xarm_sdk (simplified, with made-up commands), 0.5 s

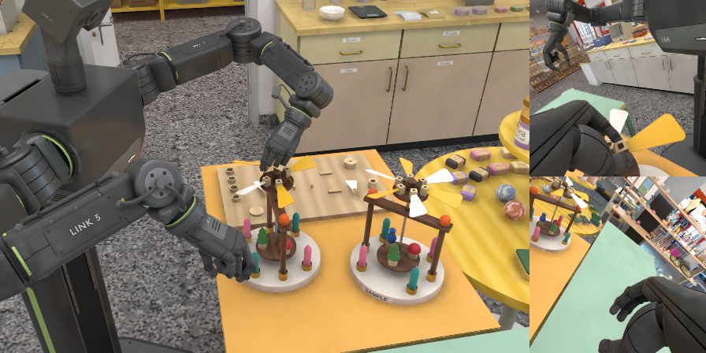R 454 -251 334, 0 0 -100, 99 17 0, 30, tips 12 18 104, 20 61 105, 6 60 105, -8 34 55, -18 33 50. L 410 147 284, -38 -1 -93, 12 99 -6, 2, tips 13 -29 104, 13 -50 105, 5 -38 53, -9 -36 47, -18 -35 43. Base. Camera 668 -802 909, -22 80 -56, 97 26 -1
right.set_servo_cartesian([454.0, -251.0, 334.2, -179.8, 0.2, 99.8])
right.set_gripper_position(315)
right.move_thumb(12.3, 18.2, 104.3)
right.move_index(19.9, 60.7, 105.2)
right.move_middle(5.6, 60.5, 105.1)
right.move_ring(-8.4, 34.1, 55.2)
right.move_little(-17.8, 32.6, 50.2)
left.set_servo_cartesian([410.4, 146.6, 284.0, -176.4, -21.9, 171.8])
left.set_gripper_position(24)
left.move_thumb(13.4, -29.0, 104.2)
left.move_index(13.1, -50.0, 105.2)
left.move_middle(5.4, -37.8, 52.9)
left.move_ring(-8.7, -35.8, 47.3)
left.move_little(-18.3, -34.8, 42.8)
base.move(0.0, 0.0, 0.0)

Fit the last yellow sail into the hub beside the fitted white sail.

right.set_servo_cartesian([453.9, -250.9, 334.3, -179.8, 0.2, 99.8])
right.set_gripper_position(316)
right.move_thumb(12.4, 18.0, 104.3)
right.move_index(20.0, 60.2, 105.0)
right.move_middle(5.6, 60.2, 105.1)
right.move_ring(-8.7, 34.0, 54.5)
right.move_little(-17.3, 32.7, 49.6)
left.set_servo_cartesian([411.2, 146.5, 277.1, -176.8, -22.2, 172.5])
left.set_gripper_position(3)
left.move_thumb(14.2, -45.8, 98.2)
left.move_index(16.1, -33.0, 98.2)
left.move_middle(5.3, -37.8, 52.9)
left.move_ring(-9.0, -35.2, 47.1)
left.move_little(-18.0, -34.8, 42.8)
base.move(-0.1, 0.1, 0.0)
